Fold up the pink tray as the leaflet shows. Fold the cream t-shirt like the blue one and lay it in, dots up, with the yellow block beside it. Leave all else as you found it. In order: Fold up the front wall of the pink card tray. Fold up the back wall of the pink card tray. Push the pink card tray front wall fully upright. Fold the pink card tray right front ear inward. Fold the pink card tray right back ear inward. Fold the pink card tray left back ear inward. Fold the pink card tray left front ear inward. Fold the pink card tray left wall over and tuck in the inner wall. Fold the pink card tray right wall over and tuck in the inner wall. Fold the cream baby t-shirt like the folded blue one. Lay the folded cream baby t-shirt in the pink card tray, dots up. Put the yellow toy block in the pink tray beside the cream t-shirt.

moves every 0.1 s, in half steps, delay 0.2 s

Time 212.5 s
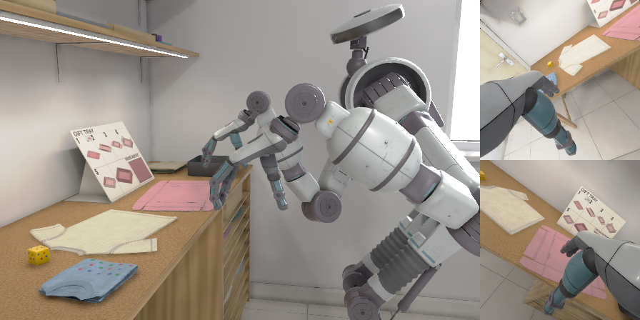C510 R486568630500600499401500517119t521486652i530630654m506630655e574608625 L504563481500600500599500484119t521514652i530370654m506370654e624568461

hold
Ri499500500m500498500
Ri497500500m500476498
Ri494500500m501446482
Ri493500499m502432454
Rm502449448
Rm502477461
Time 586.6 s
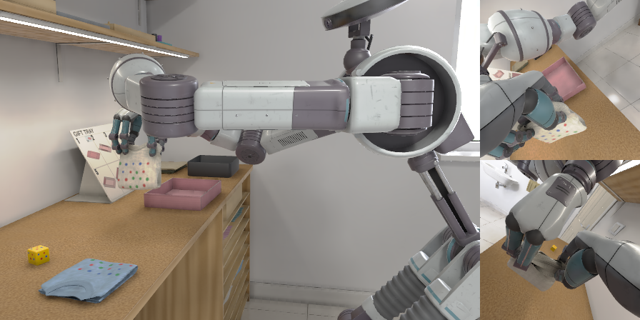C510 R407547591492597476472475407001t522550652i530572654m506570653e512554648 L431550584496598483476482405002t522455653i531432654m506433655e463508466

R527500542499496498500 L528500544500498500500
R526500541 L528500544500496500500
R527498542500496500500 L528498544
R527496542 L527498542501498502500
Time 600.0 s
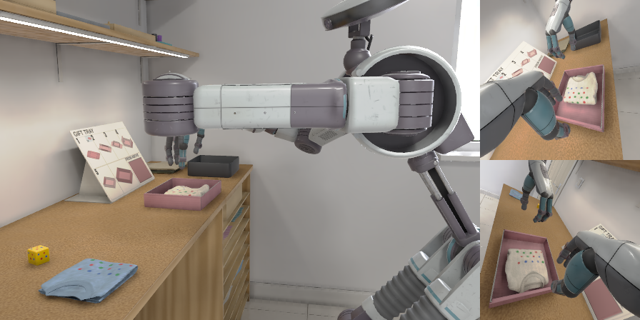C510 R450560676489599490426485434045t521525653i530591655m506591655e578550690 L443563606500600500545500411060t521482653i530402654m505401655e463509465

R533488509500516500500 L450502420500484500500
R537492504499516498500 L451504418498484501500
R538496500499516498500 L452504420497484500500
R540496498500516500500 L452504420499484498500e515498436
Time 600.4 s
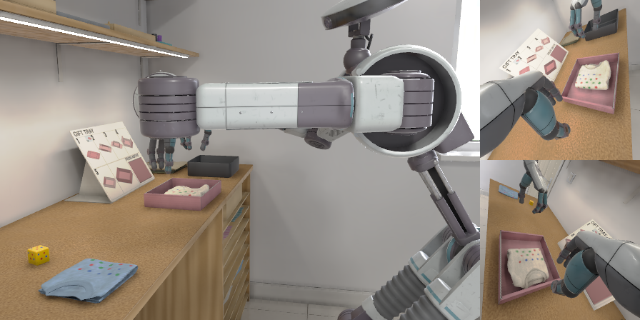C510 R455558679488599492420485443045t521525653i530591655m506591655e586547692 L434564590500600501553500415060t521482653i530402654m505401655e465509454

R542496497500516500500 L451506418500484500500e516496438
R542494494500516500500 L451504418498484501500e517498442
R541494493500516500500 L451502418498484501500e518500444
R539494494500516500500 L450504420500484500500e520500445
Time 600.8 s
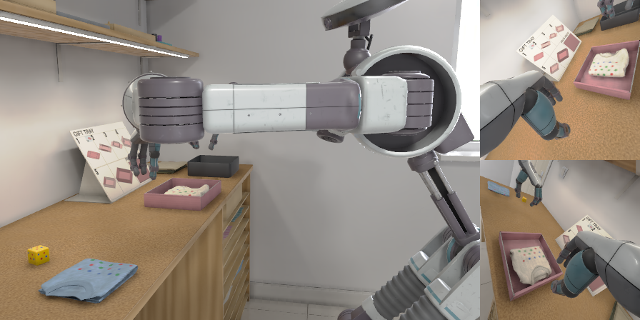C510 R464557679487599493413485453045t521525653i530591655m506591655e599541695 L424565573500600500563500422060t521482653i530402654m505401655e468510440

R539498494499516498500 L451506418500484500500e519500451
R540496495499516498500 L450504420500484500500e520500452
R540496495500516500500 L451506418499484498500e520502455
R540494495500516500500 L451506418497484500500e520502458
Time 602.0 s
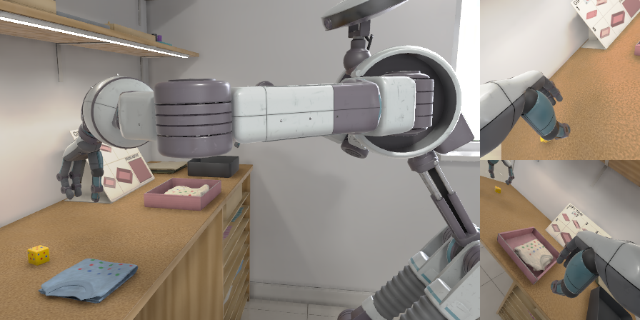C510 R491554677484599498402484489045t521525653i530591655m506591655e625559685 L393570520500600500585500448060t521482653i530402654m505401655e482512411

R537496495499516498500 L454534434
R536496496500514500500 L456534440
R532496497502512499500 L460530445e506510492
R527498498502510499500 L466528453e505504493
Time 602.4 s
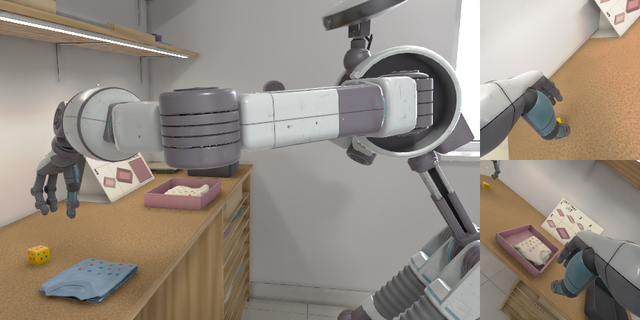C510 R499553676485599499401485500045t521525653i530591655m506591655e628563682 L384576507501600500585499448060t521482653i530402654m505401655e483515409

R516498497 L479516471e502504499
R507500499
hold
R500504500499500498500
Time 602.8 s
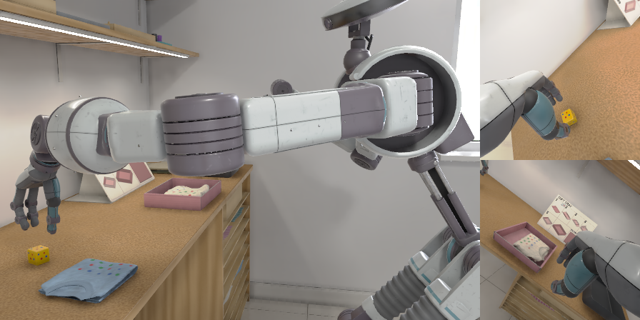C510 R504553676485599501401485507045t521525653i530591655m506591655e632567679 L378581497501600500585499448060t521482653i530402654m505401655e484517407

hold
hold
hold
R500498500
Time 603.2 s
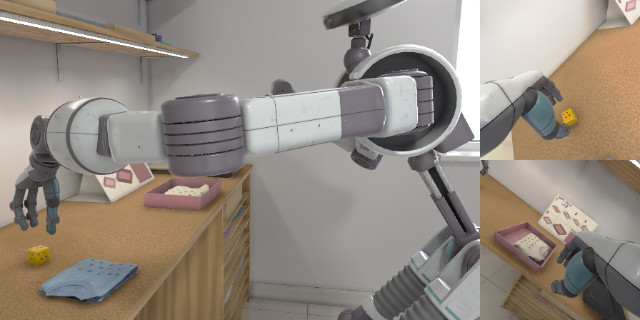C510 R504553676485599501401485507045t521525653i530591655m506591655e632566679 L377581497500600500585500448060t521482653i530402654m505401655e484517408

hold
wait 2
L498510501t500498500m500501500
L497522503t501494500i500503500m500502500
L495532504t500498500i500501500
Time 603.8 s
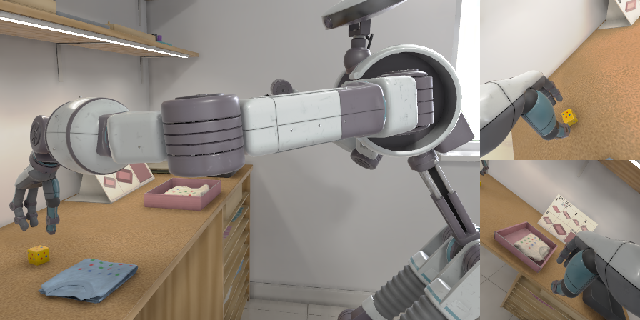C510 R504553676485599501401485507045t521525653i530591655m506591655e632566680 L377581497500600500585500448060t521482653i530402654m505401655e484517408

L493534504500502500500t500498500i500501500
L493536504t500495500i500504500m500503500
L495538504t500501500i500501500m500502500
L498540501i500501500m500501500
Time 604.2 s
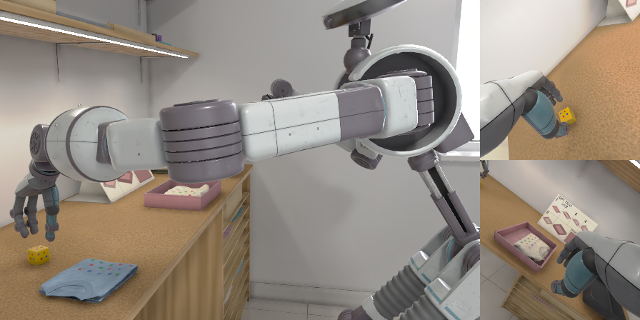C510 R504553676485599501401485507045t521525653i530591655m506591655e632566680 L376587498500600499585499447055t521479653i530403654m505403655e484520409

L498536501t500503500e498510504
L499530498e498504501
L500526500
L500514500
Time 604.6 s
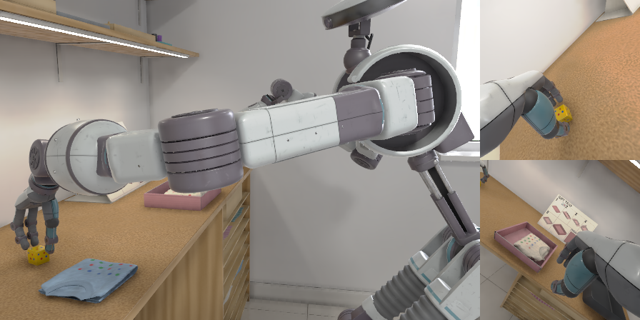C510 R504553676485599501401485507045t521525653i530591655m506591655e632566680 L376595498500600500585500447054t521479653i530405654m505405655e483523411

R499498498
L500500500
R500500500 Lt500498500i500501500m500502500
Lt500495500i500505500m500505500
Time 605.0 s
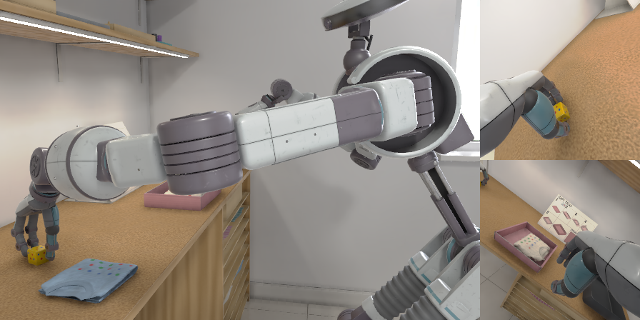C510 R504552675485599501401485507045t521525653i530591655m506591655e631566680 L376598498500600500585500447054t521479653i530405654m505405655e483524411

Lm500505500
Lt500496500i500505500m500505500
Lt500496500i500505500m500505500
Lm500505500
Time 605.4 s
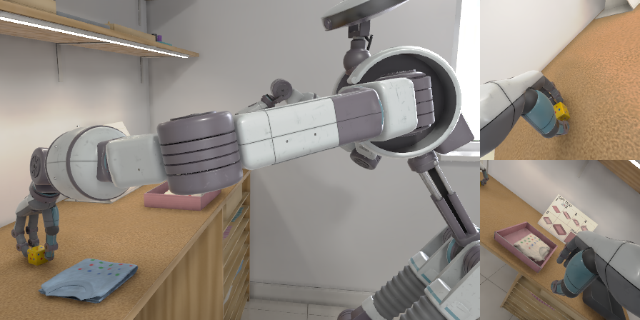C510 R504553675485599501401485507045t521525653i530591655m506591655e631566680 L376598498500600499585500447045t521475653i530409654m506409655e483524411

Lt500496500i500505500m500505500
Lt500496500i500505500m500505500
Lt500496500m500505500
Lt500501500i500505500m500506500
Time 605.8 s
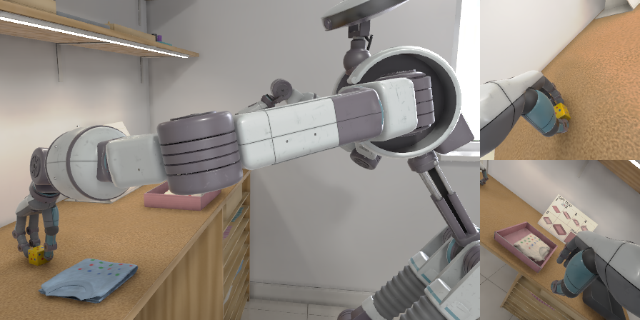C510 R504553675485599501401485507045t521525653i530591655m506591655e631566680 L376598498500600499585500447036t522471653i530415654m506415655e483524411

Lt500497499i500501499m500501499
Lt500491498i500504499m500502499
Lt501484497i500506498m500502498
Lt501485497i500508498
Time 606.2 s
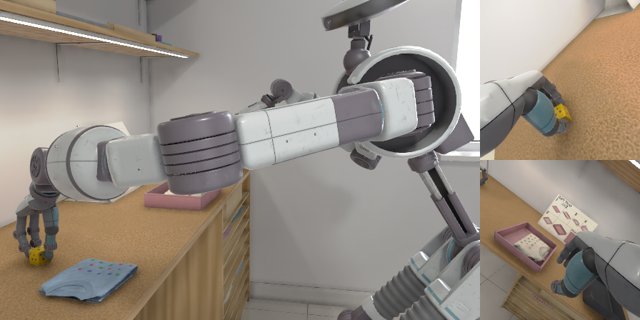C510 R504553675485599501401485507045t521525653i530591655m506591655e631566680 L376598498500600499585500447033t522472653i530418654m505418655e483524411

Lt501486497i500509498m501505498
hold
hold
L504478507i499509498
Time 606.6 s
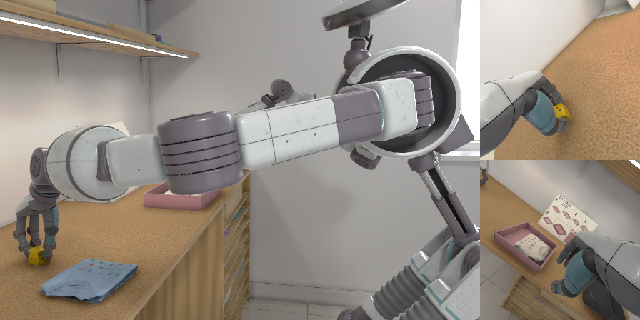C510 R504553675485599501401485507045t521525653i530591655m506591655e631566680 L376598498500600499585500447031t522469653i530417654m506417654e483524411

L509456514
L513442523
L518448529
L524458542500498500500
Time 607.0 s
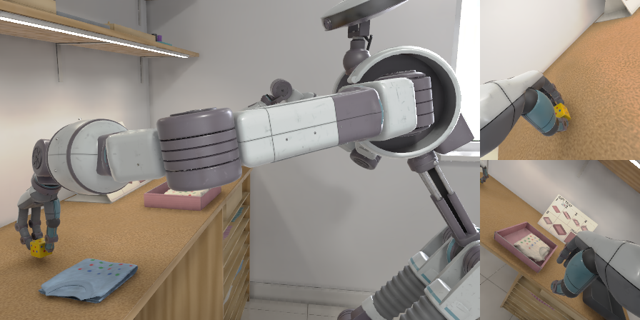C510 R504553675485599501401485507045t521525653i530591655m506591655e631566680 L377592500500600500585500447031t522469653i530417654m506417654e483522410

L528466552500496500500e490482513
L534474563500494500500e488482517
L539482569500494497500e487486521
L545492574500494497500e483494527
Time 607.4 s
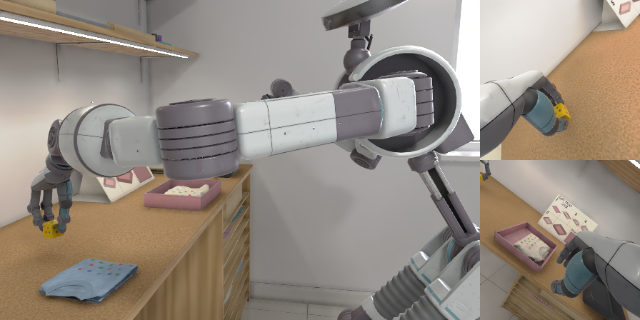C510 R504552675485599501401485507045t521525653i530591655m506591655e631566680 L382584510500600500586500449031t522469653i530417654m506417654e482519411

L544492575500494500500e483496530
L542492577500494500500e483498532
L543494578500494500500e481496536
L545496577500494500500
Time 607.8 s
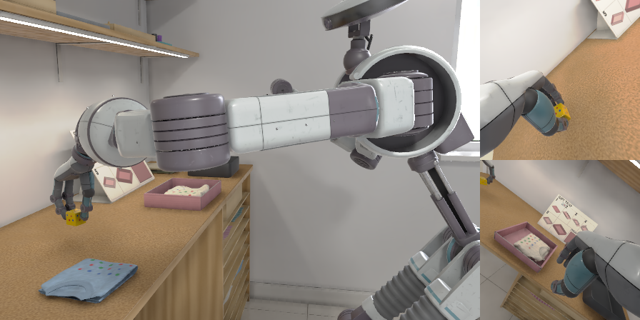C510 R504552675485599501401485507045t521525653i530591655m506591655e631566680 L391581527500600500589500454031t522469653i530417654m506417654e478517418

L545494577500494500500
L543494578500494500500
L543494578499494498500e478498552
L545494577499494498500e477494557
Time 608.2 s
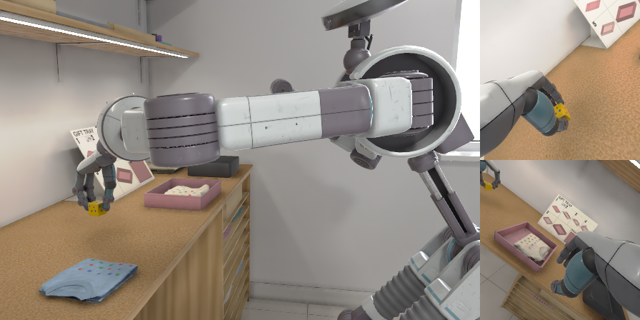C510 R504553675485599501401485507045t521525653i530591655m506591655e631566680 L401580543500600500591500458031t522469653i530417654m506417654e473517427

L544494575500494500500e480498555
L545494577500494500500e482500556
L543496578500494500500e481498562
L543494578498494501500e482496564
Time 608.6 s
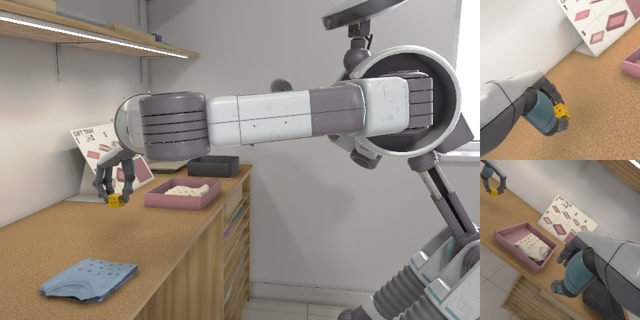C510 R504553675485599501401485507045t521525653i530591655m506591655e631566680 L410579560501600500593500462031t522469653i530417654m506417654e469517439

L542494577498494501500e483496568
L545494577500494500500e486500568
L545494577500494500500e487498573
L542494577500494500500
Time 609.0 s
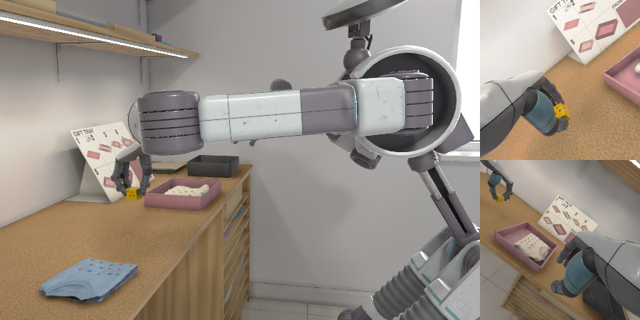C510 R504553676485599501401485507045t521525653i530591655m506591655e631566680 L419578576500600500594500466031t522469653i530417654m506417654e465516453

L542494577500494500500
L543496578500494500500e495502579
L543498578500494500500e498500582
L541500578e499498578
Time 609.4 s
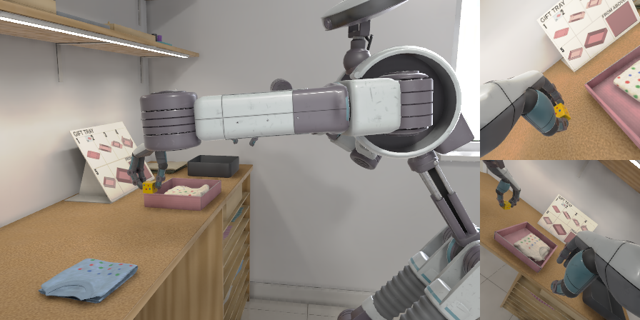C510 R504553675485599501401485507045t521525653i530591655m506591655e631566680 L426577590500600500595500470031t522469653i530417654m506417654e464517465

L539502576500496500500e502502578
L537504576500494503500e506504583
L534508573501494502500e508504576
L532516564500496500500
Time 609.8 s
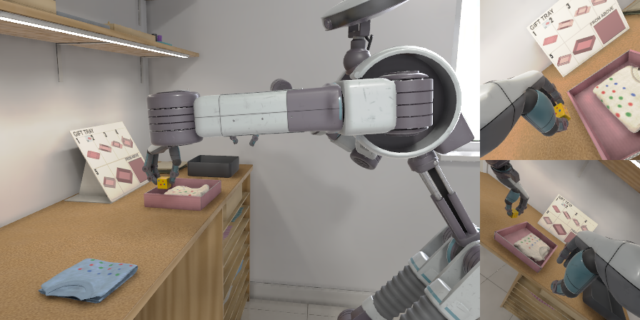C510 R504553675485599501401485507045t521525653i530591655m506591655e631566680 L436577609500600500597500474031t522469653i530417654m506417654e464517486

L526520551500496500500
L520526540
L516530529
L507520515
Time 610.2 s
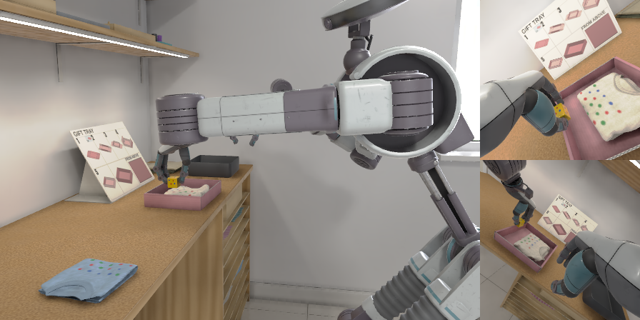C510 R504553676485599501401485507045t521525653i530591655m506591655e631566680 L441580620500600500597500477031t522469653i530417654m506417654e465518496

hold
hold
hold
hold
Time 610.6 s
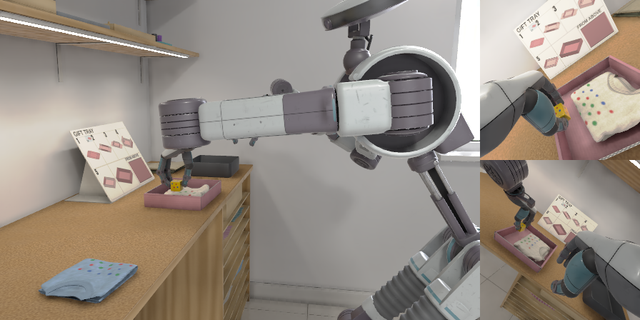C510 R504553676485599501401485507045t521525653i530591655m506591655e631566680 L442584623500600500597500477031t522469653i530417654m506417654e466521500

L500508500
L501514502
L501520502
L500522503e502506506
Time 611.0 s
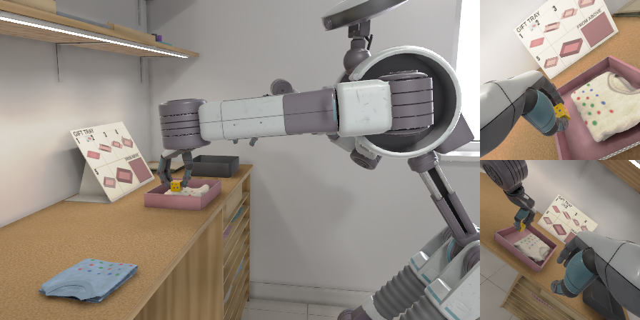C510 R504553676485599501401485507045t521525653i530591655m506591655e631566680 L442585622500600500597500477031t522469653i530417654m506417654e466522500

L500526503
L501526502
L500528500
L500526500
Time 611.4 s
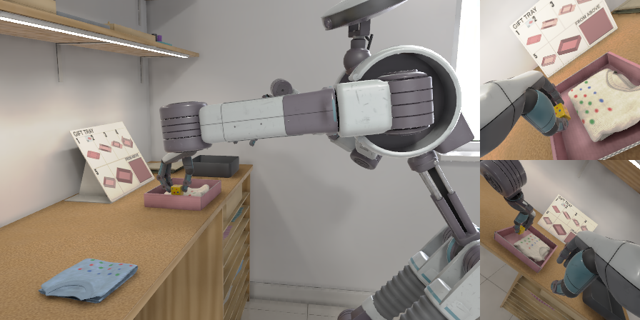C510 R504553676485599501401485507045t521525653i530591655m506591655e631566680 L442590623500600500597500477031t522469653i530417654m506417654e467524501

L500526500
L501524502
L500520500
L500516500e500500500
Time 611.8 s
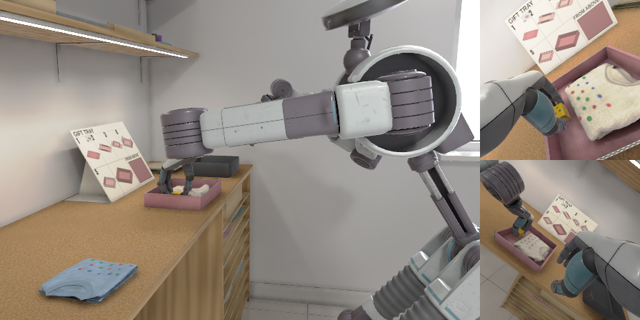C510 R504553675485599501401485507045t521525653i530591655m506591655e631566680 L442595623500600500597500477031t522469653i530417654m506417654e467527501

L500510500e500498503
hold
L500504500
hold
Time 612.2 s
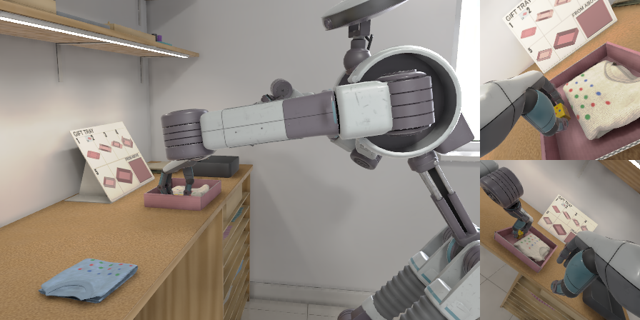C510 R504553675485599501401485507045t521525653i530591655m506591655e631566680 L442597623500600500597500477031t522469653i530417654m506418654e467528502

Lt501490498i500507498m499504499
L500502500t500497500i500502500m500501500
L500500500t500501500i500499500m500499500
hold
Lt500501500i500499500m500499500
Li500499500m500499500
L500498500t500503500i500497500m500497500
L500484500t500507500i500492500m500492500
L500466500t500506500
L500452500t500503500i500495500
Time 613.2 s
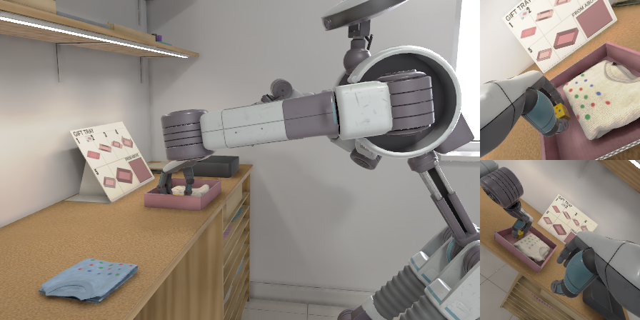C510 R504553675485599501401485507045t521525653i530591655m506591655e631566680 L442597623500600500597500477038t521472653i530414655m506414654e467528501

L500446500e496468501
L500442497e495462497
L503438495
L507440489
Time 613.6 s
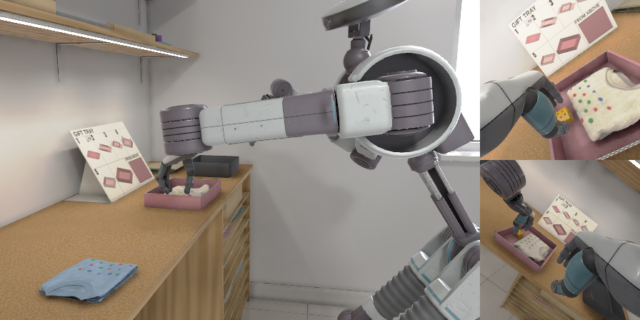C510 R504553675485599501401485507045t521525653i530591655m506591655e631566680 L442587623500600500597500477048t521477653i530408655m506408655e466521501

L510438487
L512442483e494466487
L514448483e494466484
L512454483
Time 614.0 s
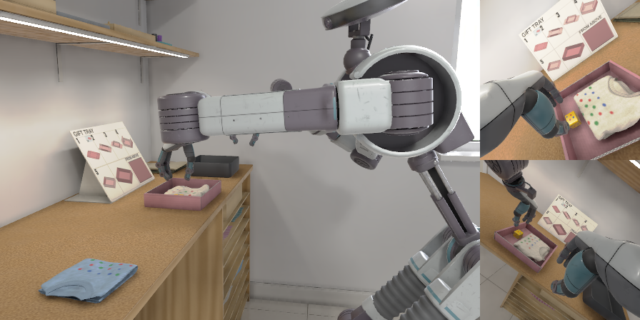C510 R504553675485599501401485507045t521525653i530591655m506591655e631566680 L444574621500600500597500477048t521477653i530408655m506408655e465515498

L509464485
L504478492
hold
hold
